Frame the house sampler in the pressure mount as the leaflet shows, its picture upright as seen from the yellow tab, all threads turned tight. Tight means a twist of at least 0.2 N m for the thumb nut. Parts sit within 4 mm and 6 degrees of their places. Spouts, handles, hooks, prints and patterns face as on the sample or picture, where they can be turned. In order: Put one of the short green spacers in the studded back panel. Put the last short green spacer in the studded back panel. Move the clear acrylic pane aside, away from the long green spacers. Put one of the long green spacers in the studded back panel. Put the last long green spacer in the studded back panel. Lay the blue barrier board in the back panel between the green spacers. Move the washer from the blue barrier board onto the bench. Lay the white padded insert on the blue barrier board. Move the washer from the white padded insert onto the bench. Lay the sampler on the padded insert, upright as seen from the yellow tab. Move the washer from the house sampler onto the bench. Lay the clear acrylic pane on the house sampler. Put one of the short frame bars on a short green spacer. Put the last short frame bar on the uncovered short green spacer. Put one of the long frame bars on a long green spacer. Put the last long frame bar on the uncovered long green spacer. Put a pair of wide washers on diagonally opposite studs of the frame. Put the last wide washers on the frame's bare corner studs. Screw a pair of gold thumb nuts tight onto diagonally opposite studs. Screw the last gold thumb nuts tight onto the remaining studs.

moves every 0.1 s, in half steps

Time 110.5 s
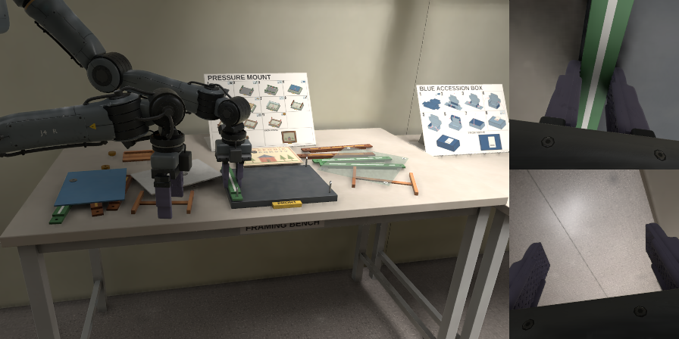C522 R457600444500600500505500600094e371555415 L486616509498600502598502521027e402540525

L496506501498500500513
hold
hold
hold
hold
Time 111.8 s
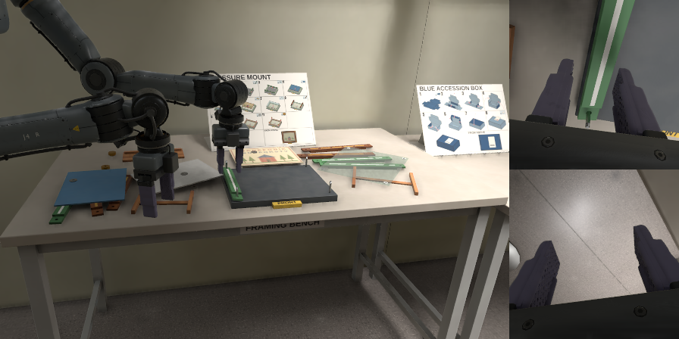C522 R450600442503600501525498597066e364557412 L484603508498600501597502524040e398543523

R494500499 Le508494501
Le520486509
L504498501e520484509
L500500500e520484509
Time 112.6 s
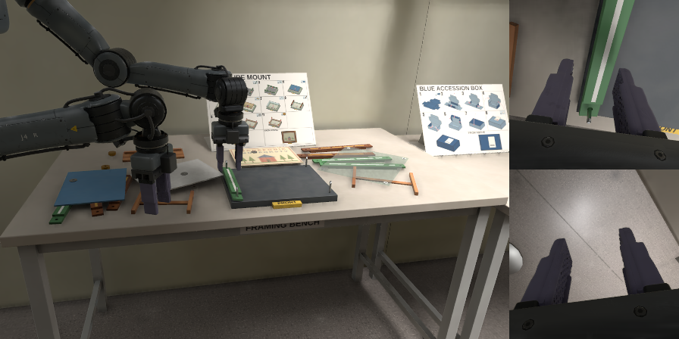C522 R450600442503600501526498597047e363558412 L484603508498600501597502524040e405537527

L500500500e528474517
Le526472518
Le526470518
Le525468516
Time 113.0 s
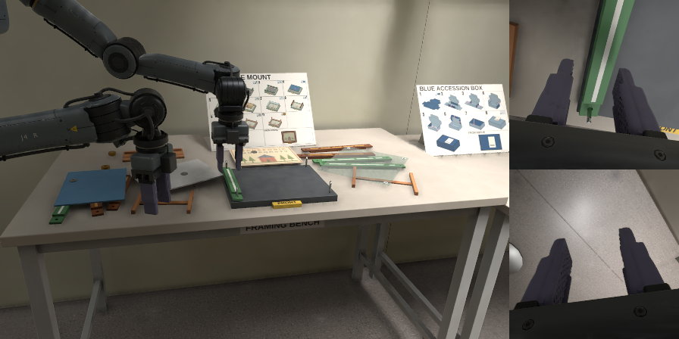C522 R450600442503600501526498597047e363558412 L484603508498600501597502524040e411531531

Le523468516
Le521470514
L500500500e521472512
Le518472509
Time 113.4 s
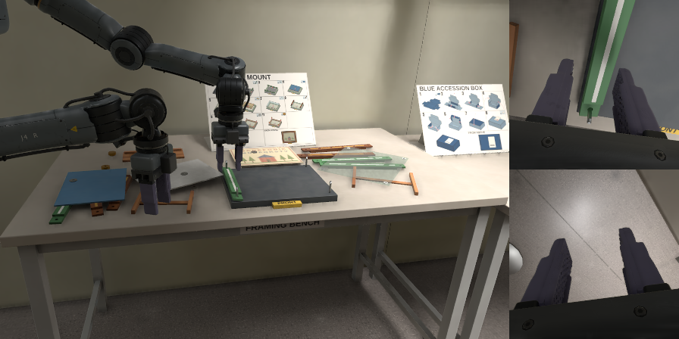C522 R450600442503600501526498597047e363558412 L484603508498600501597502524040e416524534

Le516472509
Le516472507
Le513476506
Le513476506
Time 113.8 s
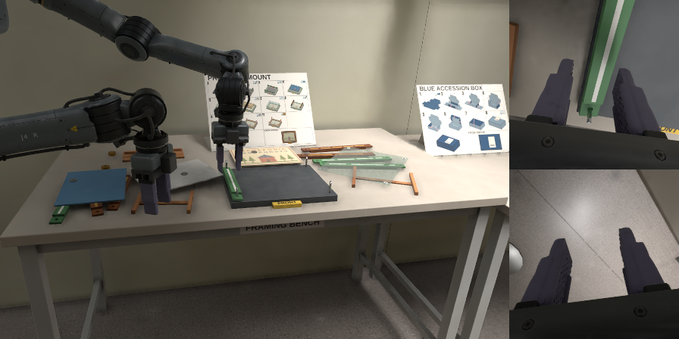C522 R450600442503600501526498597047e363558412 L484603508498600501597502524040e419519535

Le513476504
Le511476504
R491500498500506498500 L489496494500494500510
R472500493502522498500 L460488481500480498500e484518544
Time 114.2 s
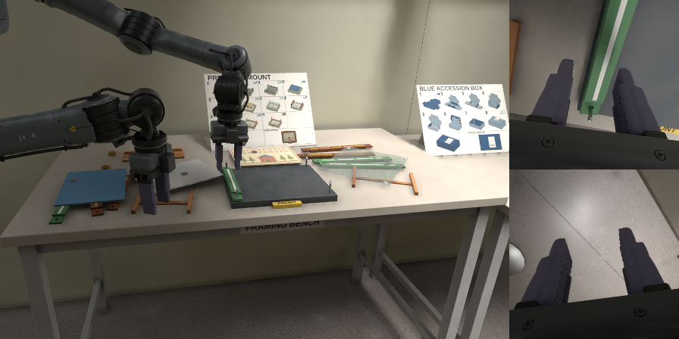C522 R448600442504600501530498595047e363558411 L482602507498600501596501528040e421515537

R453502488504536497500 L433486470497468496500e478518567
R443502486502544498500 L418492462497460494500e478512567
R438500485500546500500 L413498457497456494500e478512557
R432500484501546504500 L414500453493454493500e480508548
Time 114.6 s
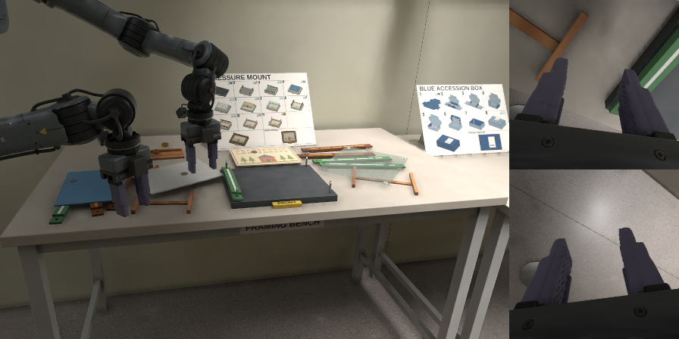C522 R435600439505600501560496580047e352560405 L464600498503600499583498556050e416519551

R430502482501548504500 L416500450492454491500e487500539
R430502484501548504500 L414498455493454495500e495492525
R430502482501546504500 L413498459494456499500e496496513
R432500484501546504500 L410500466498458502500e500500500
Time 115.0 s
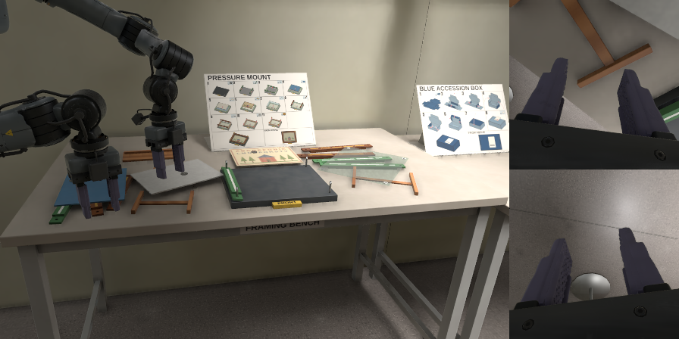C522 R420600435503600500585498553047e341561395 L445600488507600497559498581050e414518557

R432500484501546504500 L405502473501460506500e509492492
R436500485501542504500 L408500474501464508500e518478487
R445502488500536502500 L413500479502466510500e523474480
R459502489500528502500 L432500486502474510500e519478482
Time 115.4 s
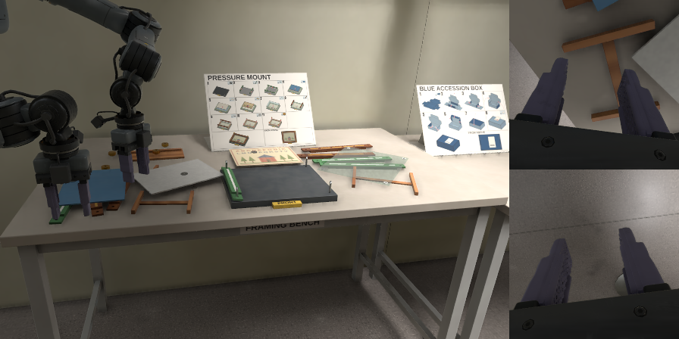C522 R407600432501600500596499527047e332559386 L426600483503600499538500593050e417515554

R474500493500518502500 L455500490501482506500e514482485
R489498498 L479500496501490504500e508490490
R498500500498502500500 L494500499
hold
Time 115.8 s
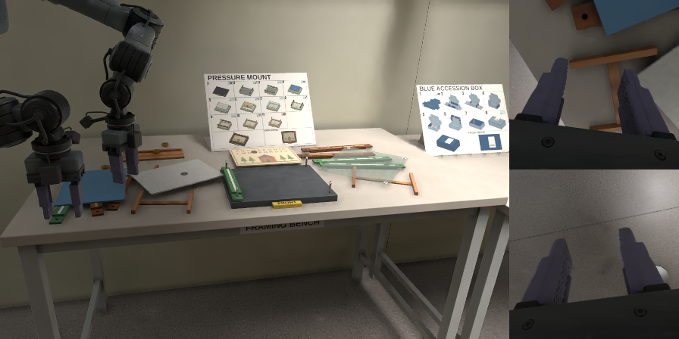C522 R404600431500600500598500519047e330558383 L420600482500600500530500595050e419512552

hold
L502500500
hold
R500500500
L502500500
hold
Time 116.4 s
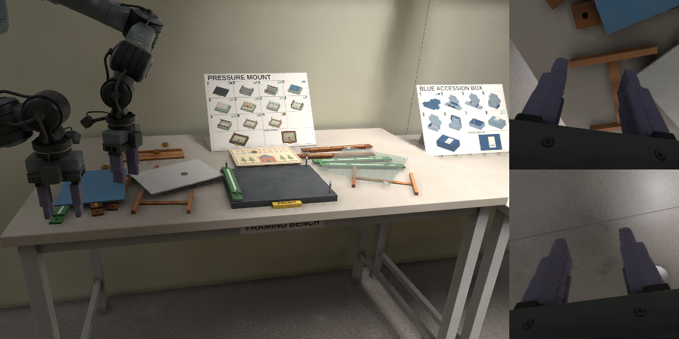C522 R404600431500600500598500519047e331558383 L420600482500600500530500595050e419512552

hold
hold
B498503500
B493512500
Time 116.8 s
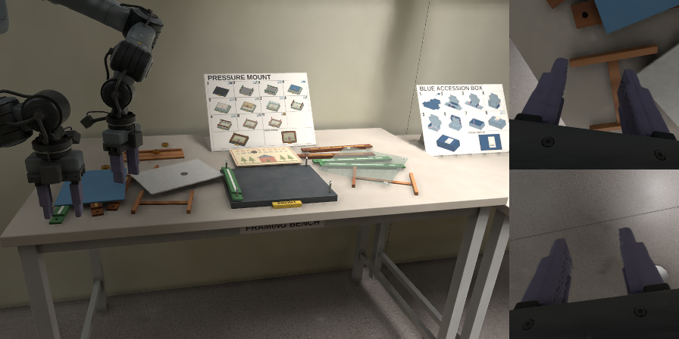C522 R404600432500600499598500519047e330558384 L420600483500600500530500595050e419512553

B485524500
B477535500
B471543500
B468547499
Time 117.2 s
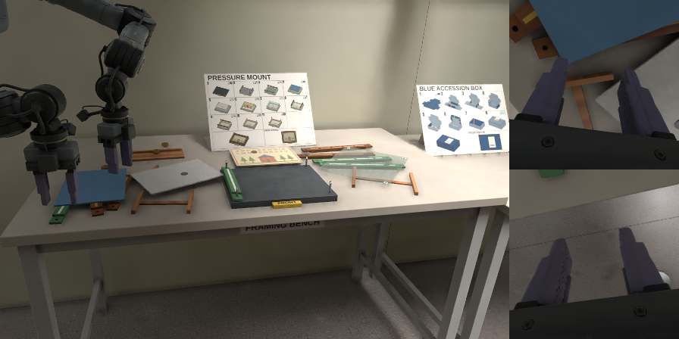C522 R393600449500600500598500519047e322558398 L410600500500600500530500595050e410512567

B469546499
B472543500
R502500498500500500500 B476536500
R502500498 B483526500
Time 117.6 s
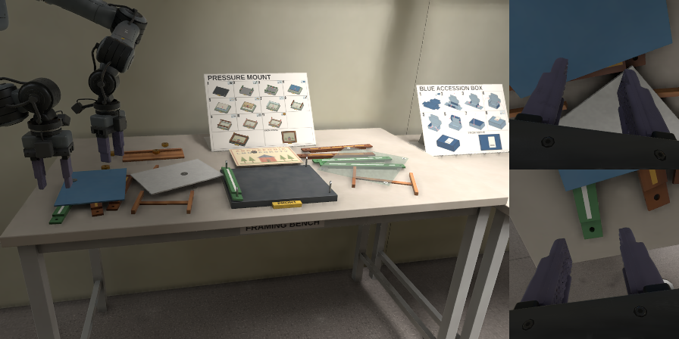C522 R382600468500600500598500519047e310558418 L398600519500600500530500595050e398512587

B491513500
hold
hold
hold
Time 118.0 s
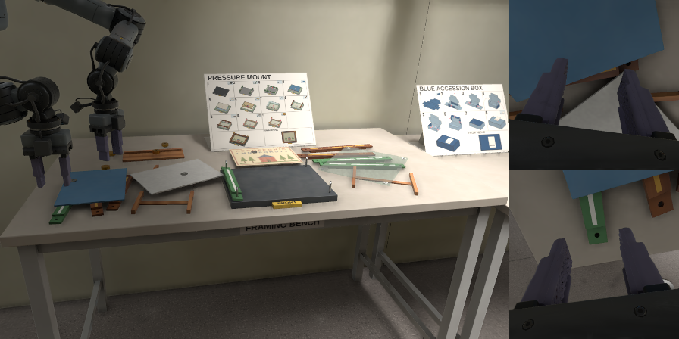C522 R381600469500600500598500519047e307558421 L398600520500600500530500595050e396512590

hold
hold
hold
hold
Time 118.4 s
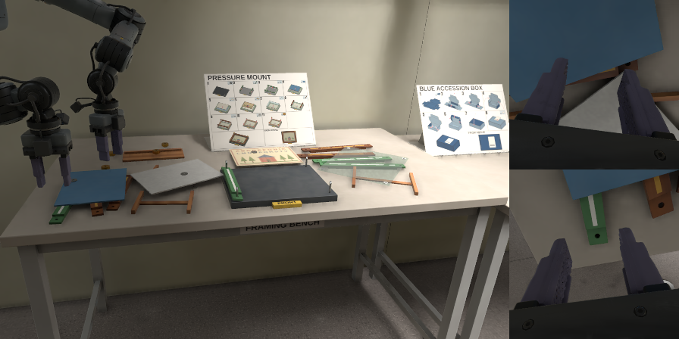C522 R381600469500600500598500519047e307558421 L398600520500600500530500595050e396512590

hold
R500518502 L500516500e504496497
R500538502500502500500 L498536500e505494493
R498556502500504500500 L499552504e499508492
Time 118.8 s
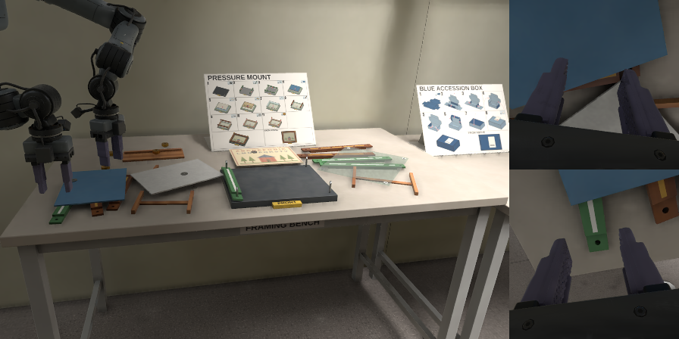C522 R381606470500600500598500518047e306558423 L398605520500600500530500595050e397512589

R498568502500504500500 L498558502
R498562502 L496552501
R498550500 L500540500
R502534498 L502528502
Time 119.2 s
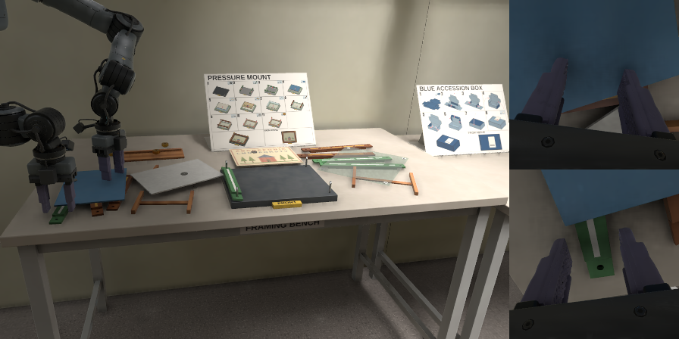C522 R381619470500600500599500516047e302559430 L397616521500600500530500595050e395517588

R500520500 L500518500e490516502
R500510500 L500508500
hold
hold
R500498500500500500460
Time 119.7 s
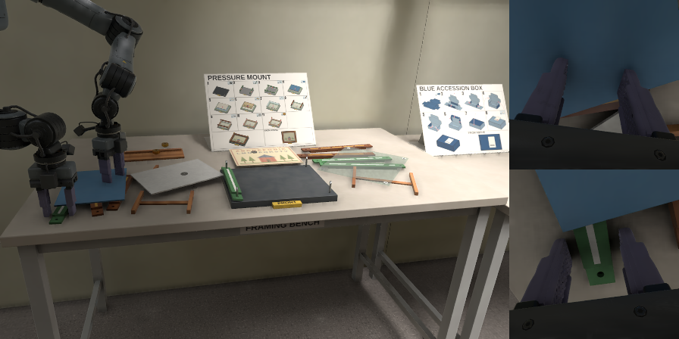C522 R381621470500600500599500516047e301559432 L397617521500600500530500595050e393518588

R500498500500500500460
R500500500500500500460
R500500500500500500460
R500500500500500500472
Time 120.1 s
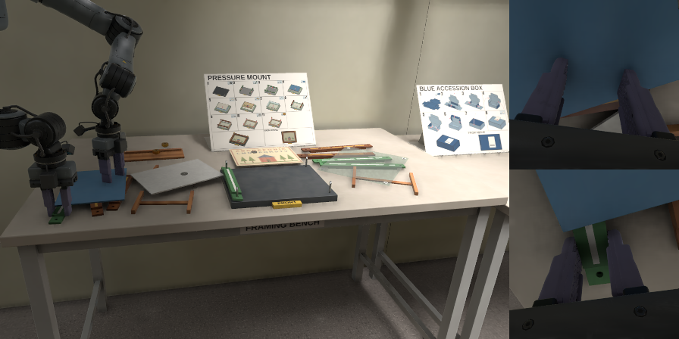C522 R381621470500600500599500516027e301559432 L397617521500600500530500595050e393518588

hold
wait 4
R484500493
R469500485
R456500480
